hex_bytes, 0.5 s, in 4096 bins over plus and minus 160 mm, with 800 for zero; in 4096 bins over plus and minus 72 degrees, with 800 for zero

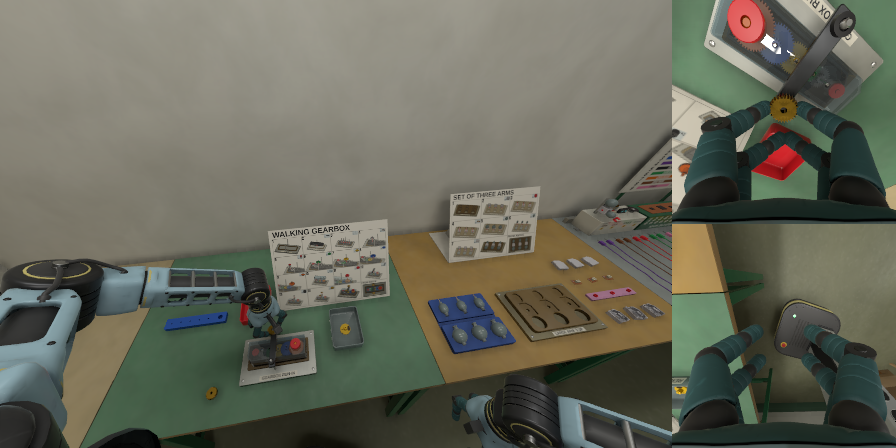R 291 651 70, 0 100 -1, 13 0 -99, 41, tips 19 -29 131, 19 28 131, -19 28 131, -19 -29 131. L -207 688 319, -4 100 4, -74 0 -67, 22, tips 18 18 131, 19 -20 131, -19 -4 126, -19 7 127. Base. Camera 780, 0 65 76, 100 0 0

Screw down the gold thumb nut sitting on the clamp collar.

800800800800800800A0F800800800800800800800800800800800800800800800800800800A8280497786D8006288B380066989780098288E800800800
